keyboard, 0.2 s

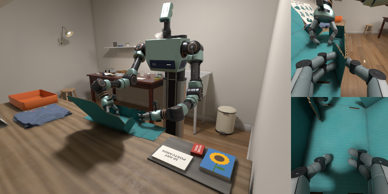R -197 407 892, 45 83 -33, -45 -11 -89, 35, tips 0 -27 145, 12 26 146, -12 25 147. L -38 391 884, -85 24 46, 49 8 87, 13, tips 0 16 143, 12 -14 144, -12 -14 143. Base. Camera 1230, -1 29 96, 100 2 0

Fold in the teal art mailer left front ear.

R> z7 L> d13 r3 s8 k4 j2 z24 thumb 0 12 2 index 0 -12 1 middle 0 -8 2
